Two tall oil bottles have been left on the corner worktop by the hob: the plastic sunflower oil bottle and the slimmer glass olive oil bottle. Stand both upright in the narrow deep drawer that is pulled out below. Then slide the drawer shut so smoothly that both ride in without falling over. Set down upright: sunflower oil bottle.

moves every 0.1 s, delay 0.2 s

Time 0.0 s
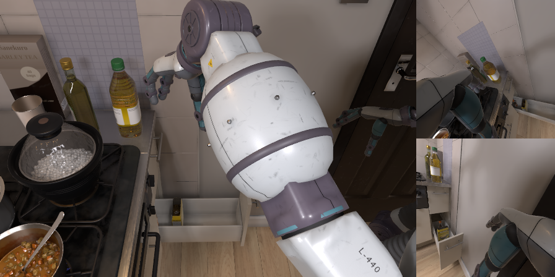C544 R633690444461592494442481580119t521486652i530630654m506630655e744642341 L489608378500600500572500431119t521513652i530370654m506370654e553595264

hold
L498500503t500497501i500503501m500504500
L494499508500499500500t500493501i500507501m500507500
L490497516t500490501i500510501m500510500
L486495523501498501500t500490500i500510500m500510500
L485495524501497501500t500490500i500509500m500510500
L486497517501497501500t500490500i500509500m500511500e487487511
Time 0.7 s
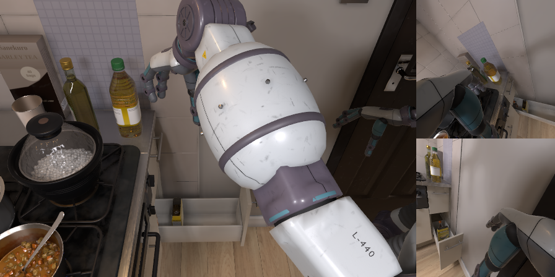C544 R633690443461592494442481579119t521486652i530630654m506630655e744642341 L486608383500600499573499431104t522504653i530380655m506379654e551589265

L490497513t500490500i500510500m500511500e489535523
L493500514t500497500i500500499m500501500e490553528
L493499513t500488500i500505500m500503500e490533524
L493497512500499501500t500499500i500502500m500503500e492519519
L495499512t500497500i500505500m500505500e493518519
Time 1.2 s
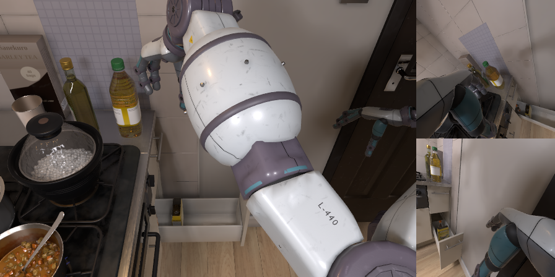C544 R633690443461592494442481579119t521486652i530630654m506630655e744642341 L480607391500600500575501434080t522492653i530391655m506391654e544589273

L494497511500498501500t500495500i500504500m500502500e493518520
L493498510t501483499i500510500m500504500e493518520
L487499518500498500500t500499500i500502500m500501500e489525532
L480496530501497501500t499507500i500498500e483524546
L475496541501496501500e479520555
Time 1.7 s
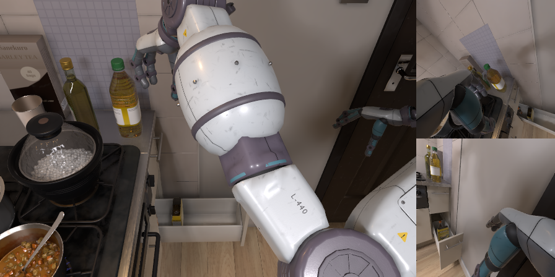C544 R634690443461592494442481580119t521486652i530630654m506630655e744642341 L477606396499600500576501436058t522478653i530401655m506397655e540598283

L473495546501495502500t500504500
L472495546501494502500i500499500
L471495546501494502500
L471497545501494502500
L472498545501494503500
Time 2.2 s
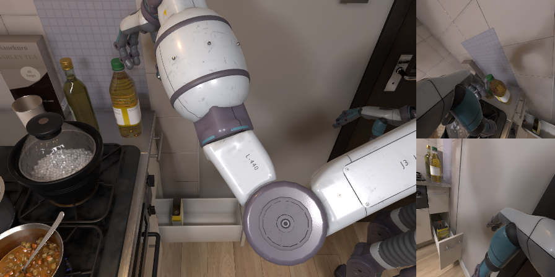C544 R633690444461592494442481579119t521486652i530630654m506630655e744642341 L464603417498600502581503442070t521487653i530397655m506397655e531607308

L474499541501494503500
L477499535501495503500
L482500526501496502500
L488500518501497502500
L493501510
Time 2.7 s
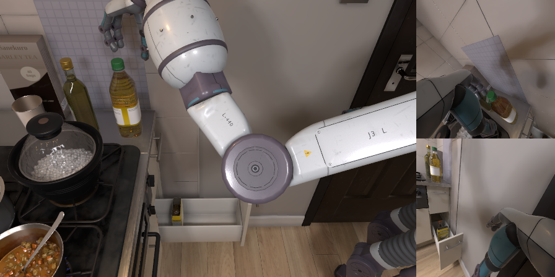C544 R633690444461592494442481580119t521486652i530630654m506630655e744642341 L451602437495600503586505450070t521487653i530397655m506397655e525606334

L497500505
hold
hold
L500501499
hold
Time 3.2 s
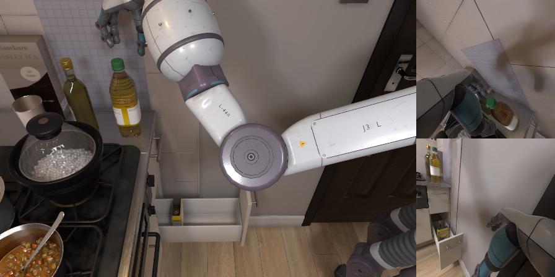C544 R633690444461592494442481579119t521486652i530630654m506630655e744642341 L449602441494600503587507452070t521487653i530397655m506397655e524606340

hold
L494501503t500497500i500503500m500503500
L488504506t500495500i500505500m500505500
L480510511t500495500m500505500
L477518513t500496500i500505500m500505500
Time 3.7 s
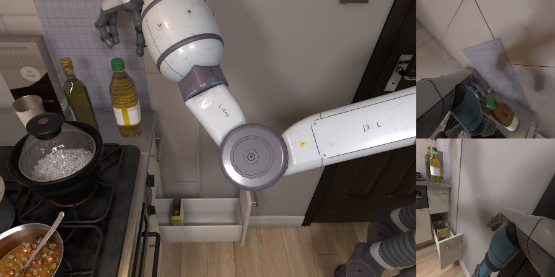C544 R633690443461592494442481579119t521486652i530630654m506630655e744642341 L447602441494600503587507452067t521486653i530399655m506398655e524606340

L479527512t500496500i500505500m500505500
L484533508501499500500t500496500i500505500m500505500
L491534505t500496500i500505500m500505500
L496530502t500496500i500506500m500505500
L499523500500500501500t500496500i500506500m500505500
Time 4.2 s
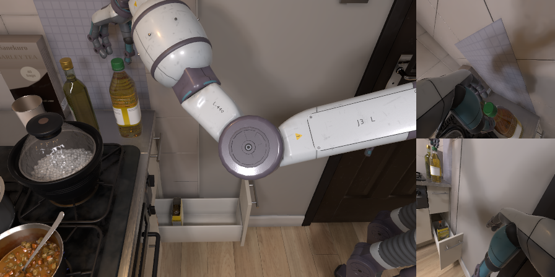C544 R633690444461592494442481579119t521486652i530630654m506630655e744642341 L438614447495600503588506452052t522479653i530407655m506407655e524607347

L500517500t500496500i500506500m500505500
L500508500t500496500i500506500m500505500
Lt500495500i500506500m500505500
Lt500495500i500506500m500505500
Lt500495500i500506500m500505500
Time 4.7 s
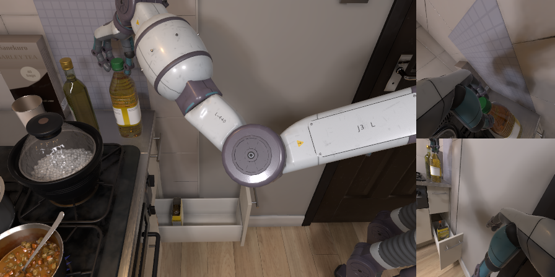C544 R633690444461592494442481579119t521486652i530630654m506630655e744642341 L437623447494600504588507452035t522472653i530417655m506415655e526612346

Lt500495500i500503500m500505500
Lt499495500i500501500m500505500
Lt499500500m500505500
Li500501499m500505500
Lt500492498i500507498m500501499
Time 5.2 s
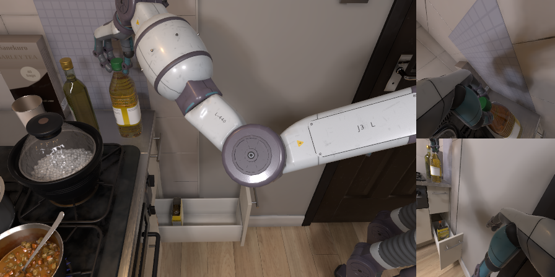C544 R633690444461592494442481579119t521486652i530630654m506630655e744642341 L437623447494600504588507452026t522467654i530419655m506422655e526611346

Lt502481496i500513497m500503498
Lt502477494i500515496m500505497
hold
Lt502479494i499517495m500506498
Lt502479494
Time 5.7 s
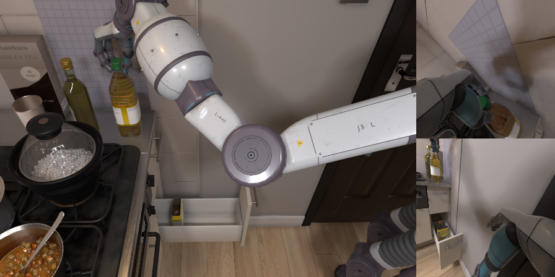C544 R633690444461592494442481579119t521486652i530630654m506630655e744642341 L437623447494600504588507452022t521465653i530420655m506424654e526611346

Lt502478493i499518494
Lt503477493m501506497
Li499519494
R504503501500499501500e514502508 L501497500t503476493
R511509502501497502500e538504524 L501490500
R519514503502496503500e561503540 L503483500499501500500t503475492i499520493m500507497
R526517504502495504500e574498550 L506475501t504472491i499521493m500508497
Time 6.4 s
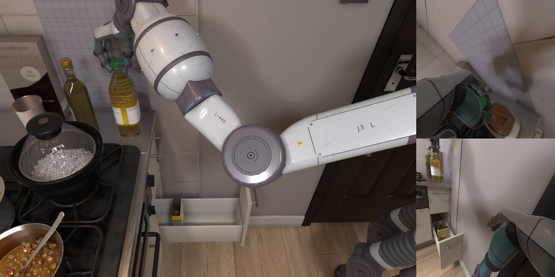C544 R634691444460592493442480579119t521486652i530630654m506630655e745642342 L437623447494600504588507452022t521465653i530420655m506424654e526611346

R530519504502495505500e571491549 L510469501t504471490
R535521504502495506500e568483549 L520471501i500522492
R541524504503495506500e567475551 L532478501m501507497
R546526505503495506500e568468557 L548493503500500499500
R548525506503496507500e562465561 L560499505e506515484
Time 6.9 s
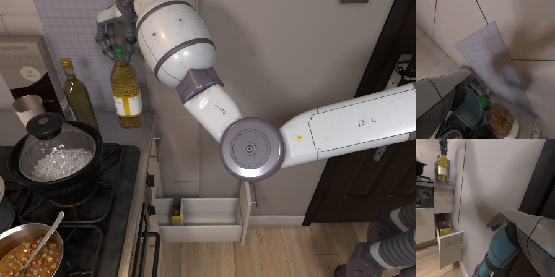C544 R648700446454589493437473573119t521486652i530630654m506630655e777640363 L442612447494600503587507452021t521465653i530421655m505425654e525608346

R549523507503497507500e555464562 L566509506e509519483
R549523506503497506500 L566519505499500498500e512522485
R548522506503498506500 L559531504e515525486
R548521505503498506500 L552542503e516527486
R546520505502498505500 L543553502e518529485
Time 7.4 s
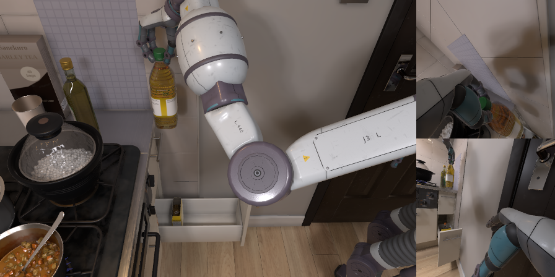C544 R671711448445583495436462567119t521486652i530630654m506630654e807623394 L472617449494600503587506452021t521465653i531421655m506425654e529616338

R542518505502499504500 L535559502e520529485
R534514504502499504500 L526562502e521526485
R527511502502499503500 L519564501e521525486
R517507502 L513567500e521524487
R508504500 L509569500e520523489
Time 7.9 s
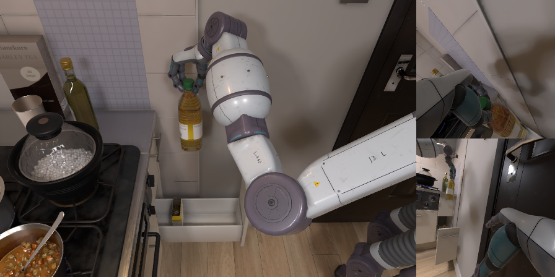C544 R692719451438578497439454564119t521486652i530630654m506630654e817610417 L490645450495600502587505452021t521465653i531421655m506425654e539630331

L505567500e519520492
L502567499e519519494
L501567499500500500500e519519497
L501567499e518519499
L502567500e518518502
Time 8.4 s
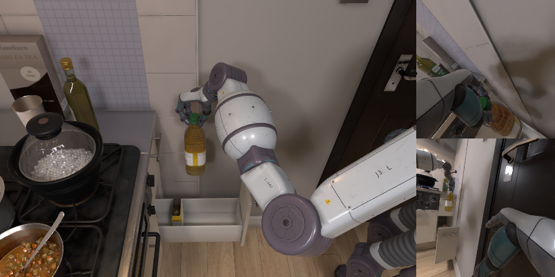C544 R695721451438578497439454564119t521486652i530630654m506630654e818609420 L493680450496600502587504452021t521465653i531421655m506425654e549641326

L501566500e518517504
L500565500e518517507
L501567499e518517510
L501566499e517517513
L500562500e516515516
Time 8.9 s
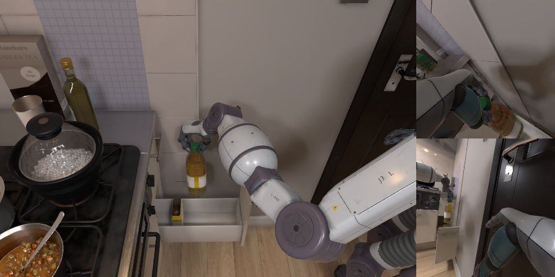C544 R695721451438578497439454564119t521486652i530630654m506630654e818609420 L493715450497600502587504452021t521465653i531421655m506425654e558650328

L501555500e514513516
L501546500t505471490e512510515
L500531500e508507512
L500520500e505505509
L500509500e503502505
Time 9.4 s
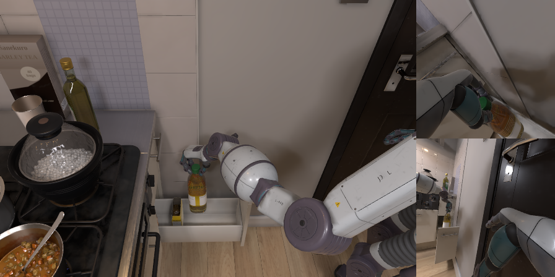C544 R694721451438578497439454564119t521486652i530630654m506630654e818609420 L493745450497600502587504451021t522465653i531421655m506425654e565657335

Le501501502
hold
hold
hold
hold
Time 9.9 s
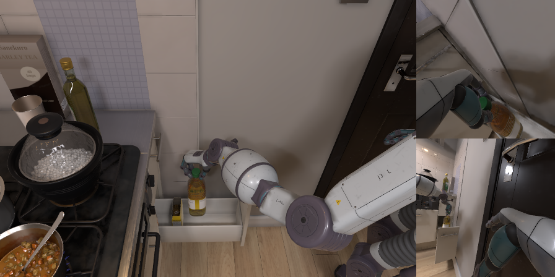C544 R695721451438578497439454564119t521486652i530630654m506630654e818609420 L494750450496600502587504452021t522465653i531421655m506425654e567659338

hold
L500496500
L500495500
hold
hold
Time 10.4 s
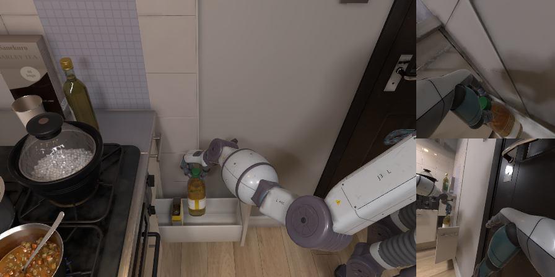C544 R695721451438578497439454564119t521486652i530630654m506630654e818609420 L493749450496600502587504452021t522465653i531421655m506425654e567659338

hold
R501501499 L501499499
R503505498e499502499 L504506497e506510499
R504512496499500499500e497506498 L506516495499500499500e512523499
R504520496e494511499 L507525495e515536499
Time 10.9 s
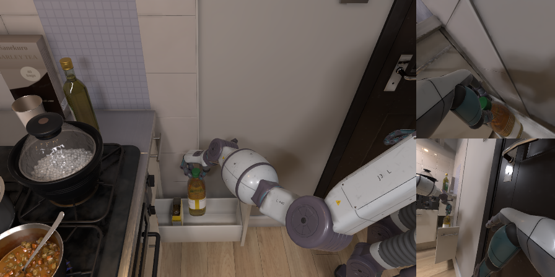C544 R695721451438578497439454564119t521486652i530630654m506630654e818609420 L493749450496600502587504452021t522465653i531421655m506425654e567659338

R502525498e493517501 L503526498e514540501
R501529500e492522502 L500525500500500500500e514539504
R500526501e493521502 L498520501e511535503
R500523501e495520502 L500518501t505471490i498522492m500506498e508533501
R499520501e496518501 L500516501500500501500e506532499
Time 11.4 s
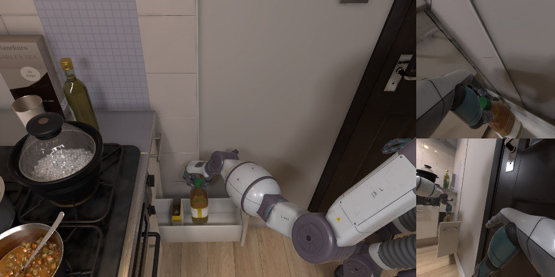C544 R696733450439579496438455564119t521486652i530630654m506630654e815615420 L496764448498600501587502452021t522465653i531421655m506426654e574674339

R500521500e496519500 L499515502e506532501
R499523501e496522500 L498516503e507531503
R499523502e496522501 L498516502e507530503
R499521502e497521500 L499517501e507529502
R499520501e497520500 L499515501501500501500e507529502
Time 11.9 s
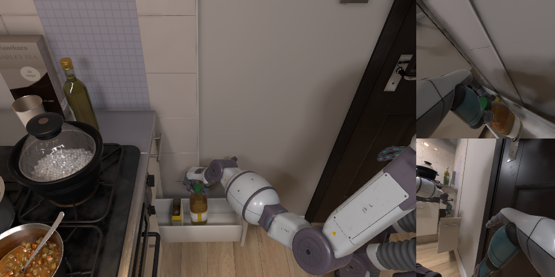C544 R696744450439579496438455564119t521486652i530630654m506630654e813625421 L495774449497600501587503451021t523465653i530421655m506426654e578691340

R499520500500500501500e497521499 L499514502e507528503
R499521501e497522499 L498515502t502471490m501504498e509528505
R499520502e497521499 L498513503e509528506
R499517502501500500500e498518499 L499511503e509528505
R499510502e499513498 L498504503501500501500e510522506
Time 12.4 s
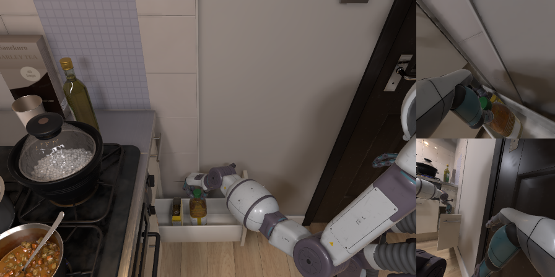C544 R695755451438578496439454564119t521486652i530630654m506630654e811636421 L494784449497600502587504452021t523465653i530421655m506426654e582705342

R499504501 L498498501e509511506
R499500500500500501500 Le505502504
R500501499
hold
hold
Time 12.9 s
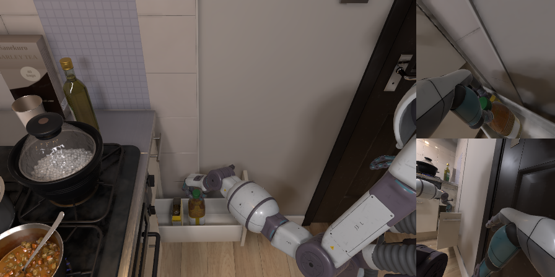C544 R694758451437578497439453564119t521486652i530630654m506630654e811641420 L493786450496600502587505452021t523465653i530421655m506426654e586714345

R501500500
L500499500
L500501500
L501503500
L500503500
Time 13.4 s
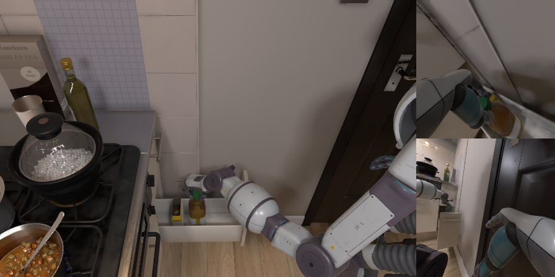C544 R695758451437578497439453564119t521486652i530630654m506630654e811641420 L493787450496600502587505452021t523465653i530421655m506426654e586714345

L500504500
L500503499
L500497500
L501497499
L500497500
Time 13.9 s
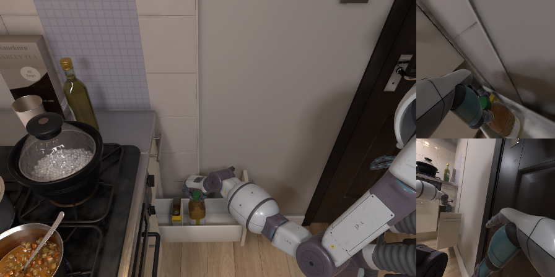C544 R695758451437578497439453564119t521486652i530630654m506630654e811641420 L493788450496600503587505452021t523465653i530421655m506426654e586714346

Lt502471490
hold
hold
Lt502473491i500521493
L500501500t501486496i500510497m500502499
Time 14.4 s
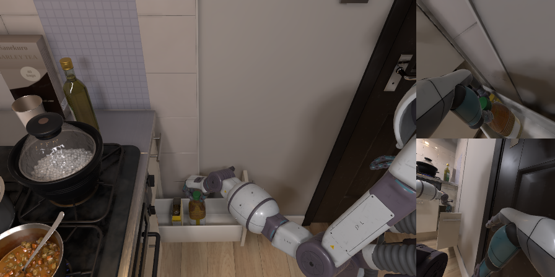C544 R695758451437578497439453564119t521486652i530630654m506630654e811641420 L493788450496600502587505452021t522465653i530421655m506426654e586714345

L500502499t501500500i499500500m500501500
L501502499t501500500i499499500m500499500
Lt501500500
Li500499500m500498500
L500500500t499500500i500498500m500498500
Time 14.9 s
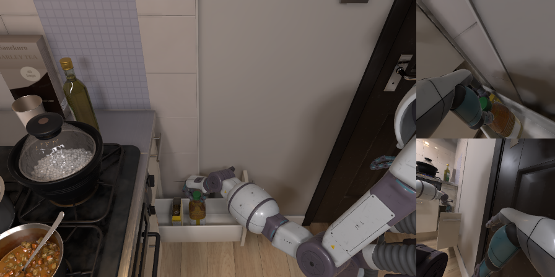C544 R695758451437578497439453564119t521486652i530630654m506630654e811641420 L493788450496600503587505452025t522467654i530419655m506425654e586714346

L500494500t499504499i500495499m500494500
L500485500500500501500t499507499i500493499m500489500
L500471500t499510499i500491499m500487500
L500459500t500511499i500491500m500488500
L499446500t500509500i500490500m500489500
L500437500t500508500i500490500m500489500
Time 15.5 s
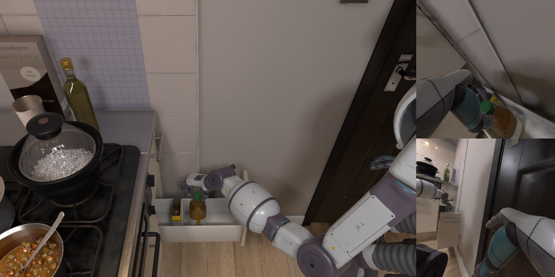C544 R695758451437578497439453564119t521486652i530630654m506630654e811641420 L494783450495600502587505452042t521475653i530411654m506413654e586714344

L499430501t500506500i500492500m500491500e486494492
L500429501t500503500e483493495
L500429501e481492499
L500429500e481492503
L499429500e478491506
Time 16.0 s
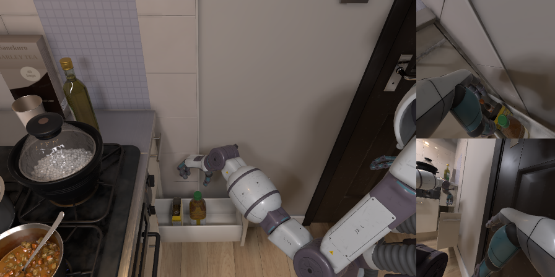C544 R695758451437578497439453564119t521486652i530630654m506630654e811641420 L493752450495600503587506452069t521487653i530398654m506398654e581711340

L498429501500500500500e476490510
L498429501e474489513
L497428500e471487516
L495428499e468484519
L493428499e466482522
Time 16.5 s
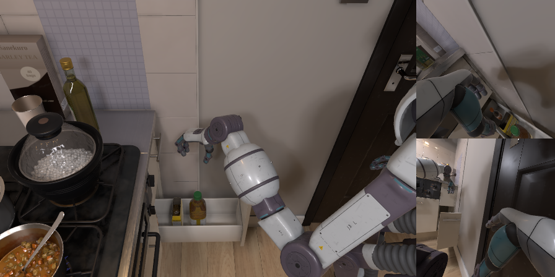C544 R695758451437578497439453564119t521486652i530630654m506630654e811641420 L493717450494600503587507452069t521487653i530397654m506397654e571707342

L491428499e464479524
L490429499e463476525
L488429498500500500500
L486429498
L484430497
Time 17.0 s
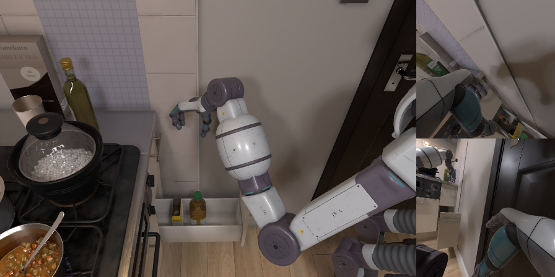C544 R695758451437578497439453564119t521486652i530630654m506630654e811641420 L490682449494600503587507452070t521487653i530397654m506397654e555698353

L481431497
L478433495
L474434494
L470436493
L466438493
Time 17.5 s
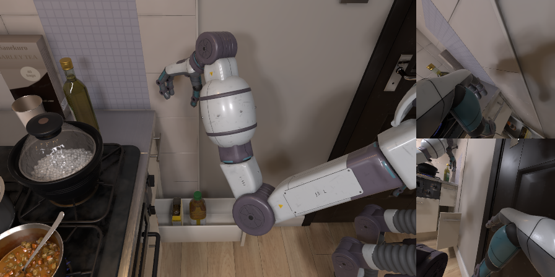C544 R695758451437578497439453564119t521486652i530630654m506630654e811641420 L482648448494600503587507452070t521487653i530397654m506397654e537681366

L461442492
L456446491
L451452489
L447457488
L441464487
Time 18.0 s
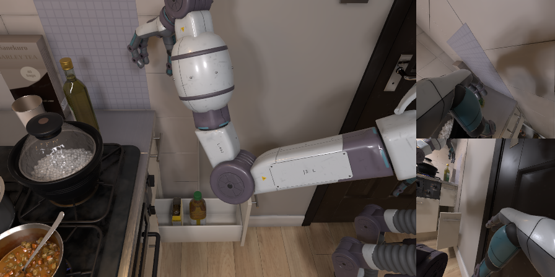C544 R695758451437578497439453564119t521486652i530630654m506630654e811641420 L464617444495600503587506452070t521487653i530397654m506397654e521657374

L438471487501500502500
L437480487
L440487487
L449494489
L459498491
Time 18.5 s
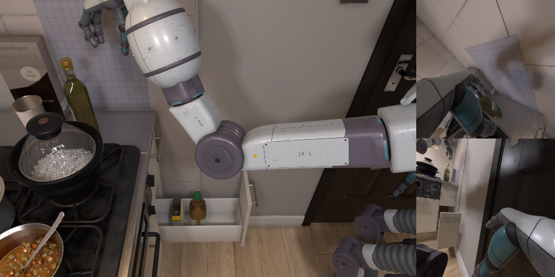C544 R695758451437578497439453564119t521486652i530630654m506630654e811641420 L435600438495600503587506451070t521487653i530397654m506397654e512634375

L470501494
L480501496
L490503499
hold
hold
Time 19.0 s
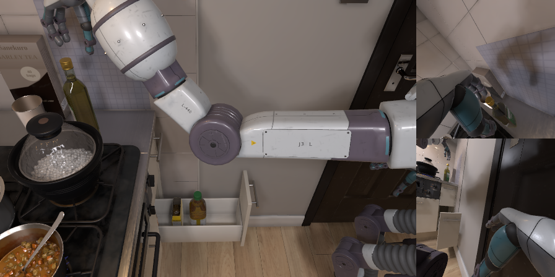C544 R695758451437578497439453564119t521486652i530630654m506630654e811641420 L416598434495600503587506451070t521487653i530397654m506397654e509623375

L500500500
hold
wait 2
L500501501
hold
hold
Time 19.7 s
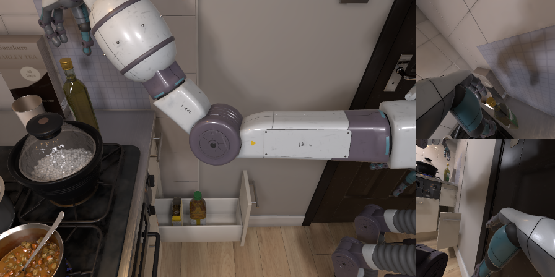C544 R695758451437578497439453564119t521486652i530630654m506630654e811641420 L415598434493600503587507452070t521487653i530397654m506397654e509624375

hold
L494502503t500496500i500502500m500501500
L487505506t500493500i500505500m500504500
L479511511i500505500
L474518513500499500500t500496500i500505500m500504500
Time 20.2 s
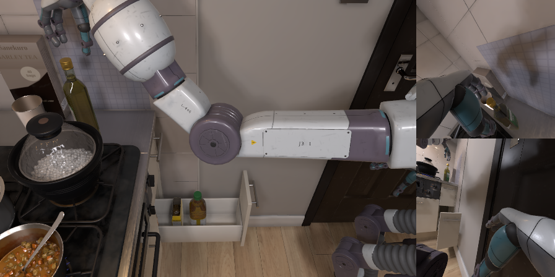C544 R695758451437578497439453564119t521486652i530630654m506630654e811641420 L414599435494600503587507452067t521485653i530398654m506398654e509623375

L476528513t500496500i500505500m500504500
L482534510i500505500m500504500
L490537505t500497500i500504500m500504500
L495533502t500497500i500504500m500504500
L499525500t500497500i500504500m500504500
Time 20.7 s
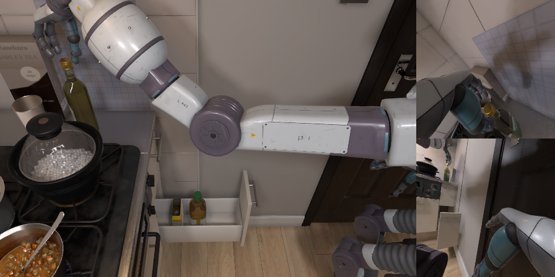C544 R695758451437578497439453564119t521486652i530630654m506630654e811641420 L404611440494600503588506452052t521478653i530407654m506404654e510621379

L500517500500500500500t500497500i500504500m500504500
L500508500t500497500i500504500m500504500
L500503500t500497500i500504500m500504500
Lt500497500i500504500m500504500
Lt500497500i500504500m500504500
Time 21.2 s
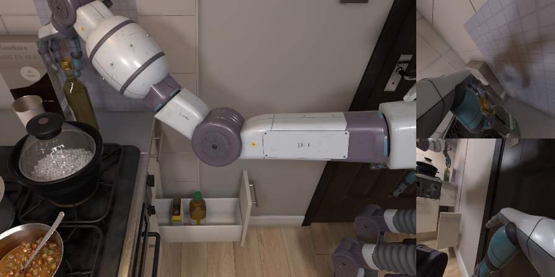C544 R695758451437578497439453564119t521486652i530630654m506630654e811641420 L403620440494600503588507452041t521474653i530413654m506411654e511628378

Lt500497500i500504500m500504500
Lt500497500i500504500m500504500
Lt500496500i500504500m500504500
Li500504500m500504500
Lt500496500i500504500m500504500
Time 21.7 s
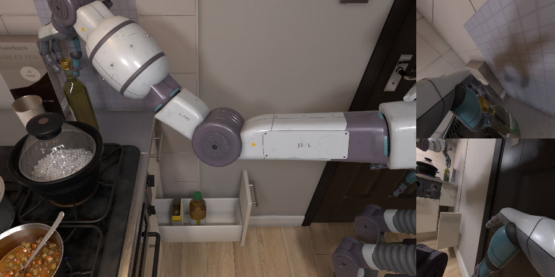C544 R695758451437578497439453564119t521486652i530630654m506630654e811641420 L403620440494600503588507452031t522470653i529420654m506417654e511628378

Lt500496500i500504500m500504500
Lt500501500i500505500m500504500
Li500499500m500504500
Lm500504501
Lm500504500
